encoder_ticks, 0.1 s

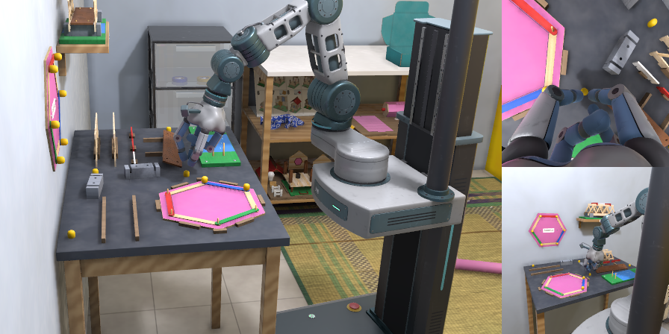R joints 88 -92 7 121 7 33 105, 474 -173 832, 32 -8 -95, -26 -97 0, 19, tips 0 -18 157, 20 0 157, 0 20 157, 24 0 98. Torso joints 462. Camera 903 1321 1442, -34 -86 -38, -93 35 4
3045,1003,2133,3421,2130,2424,3238,19,0,-18,157,20,0,157,0,20,157,24,0,98,462

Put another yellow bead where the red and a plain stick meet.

3044,1001,2135,3425,2132,2416,3240,20,0,-18,157,19,0,157,0,20,157,23,0,98,462
